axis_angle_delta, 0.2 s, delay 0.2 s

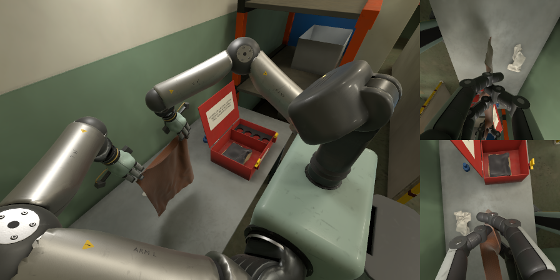R 582 -133 432, -1 -38 -93, -100 0 1, 0, tips 0 -3 142, 23 -13 139, 0 10 150, -23 -12 141. L 578 130 434, -1 -34 -94, 100 -2 0, 0, tips 0 -2 140, 23 13 139, 0 -14 149, -23 13 140. Base. Camera 102 329 1016, 43 -59 -69, -82 -58 -1

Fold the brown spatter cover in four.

right position: 0.1 -0.2 0.0; rotation: -0.79 -0.06 -0.61 0.7; gripper: 0.1; thumb: 0.0 1.9 -1.3; index: 0.0 0.0 0.0; middle: 0.0 -2.5 -1.2; ring: 0.0 -0.2 -0.1
left position: 0.1 0.0 0.1; rotation: -0.98 0.00 0.20 0.3; thumb: 0.0 -1.4 -1.0; index: 0.0 0.0 0.0; middle: 0.0 2.4 -1.0; ring: 0.0 0.0 0.0
base: 0.0 0.0 0.0
